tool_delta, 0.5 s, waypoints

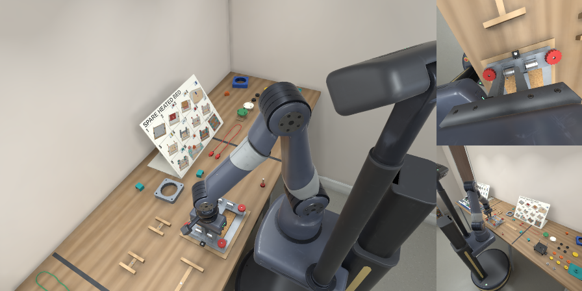R -79 862 456, -1 100 0, -87 -1 49, 24. Base. Camera 1753, -4 70 72, 100 6 0

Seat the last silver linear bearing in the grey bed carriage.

R499500507500500500494 B500500500
